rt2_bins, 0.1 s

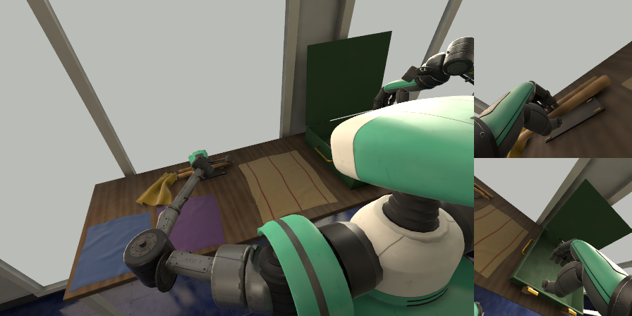R 378 -277 325, 0 0 -100, 100 0 0, 45, tips 15 17 124, 21 77 125, 4 77 125, -12 77 122, -28 80 110. L 663 295 63, 36 1 -93, -93 -1 -36, 15, tips 15 -27 124, 21 -57 125, 4 -57 126, -12 -56 122, -28 -53 109. Base. Camera -90 318 700, 75 -17 -63, -29 -95 -8

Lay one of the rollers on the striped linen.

0 128 128 128 128 128 128 136 128 128 128 128 128 128 128 128 128 128 128 128 128 128 128 126 119 130 129 130 128 255 128 128 128 128 128 128 128 128 128 128 128 128 128 128 128 128 128 128
